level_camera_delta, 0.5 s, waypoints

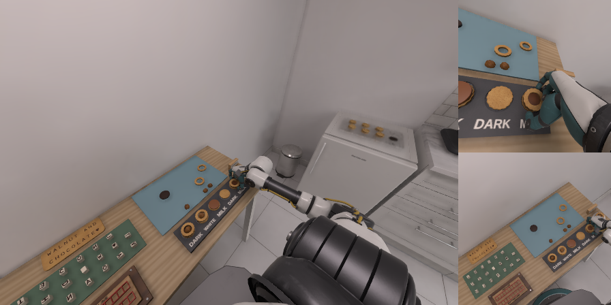R 31 636 500, -21 97 -12, -50 0 86, 39, tips 15 10 115, 15 83 115, 6 44 66, -10 41 59, -22 40 53. Base. Camera 661, 0 65 76, 100 0 0

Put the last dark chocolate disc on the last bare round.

R501489500500500500499t500500500i500501501m500500508r500500504l501498504 B500500499
